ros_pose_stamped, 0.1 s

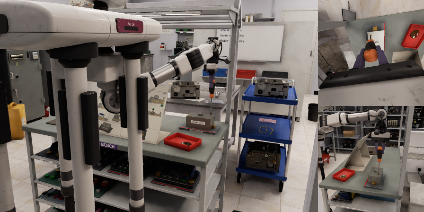R 839 -244 256, 0 -3 -100, -100 -9 1, 31. Base. Camera -629 -561 514, 89 38 -25, 40 -92 1
pose: {position: {x: 0.8392, y: -0.2439, z: 0.2556}, orientation: {x: 0.738, y: -0.675, z: 0.007, w: 0.011}}
gripper: {position: 0.0311}
base: {forward: 0.0000, left: 0.0000, turn_left: 0.000}

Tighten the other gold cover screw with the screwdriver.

pose: {position: {x: 0.8406, y: -0.2438, z: 0.2586}, orientation: {x: 0.738, y: -0.674, z: 0.007, w: 0.011}}
gripper: {position: 0.0215}
base: {forward: 0.0000, left: 0.0001, turn_left: 0.000}
